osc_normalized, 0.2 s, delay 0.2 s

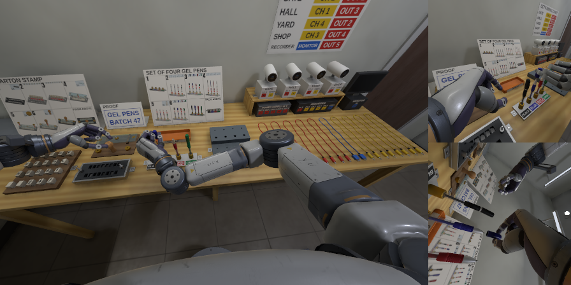R 533 169 189, 100 -7 -5, 8 97 24, 4, tips 16 33 124, 15 61 125, 6 44 70, -10 41 63, -21 39 57. L 534 353 173, 3 -73 -68, -92 24 -30, 10, tips 15 -29 124, 15 -64 125, 7 -44 74, -10 -40 66, -21 -39 60. Base. Head -7 49. Camera 128 -9 576, 66 -8 -75, -12 -99 0

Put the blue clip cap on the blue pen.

[0.000, 0.004, -0.085, 0.000, 0.000, 0.000, 1.00, 0.000, 0.000, 0.000, 0.001, -0.007, 0.001, 0.000, 0.001, -0.011, 0.000, 0.007, -0.014, -0.003, -0.001, -0.010, 0.000, 0.000, 0.000, 0.000, 0.000, 0.000, 0.79, 0.000, 0.000, 0.000, 0.000, 0.000, 0.000, 0.000, 0.000, 0.000, 0.000, 0.000, 0.000, 0.000, 0.000, 0.000, 0.000, 0.000, 0.000, 0.000, 0.000]
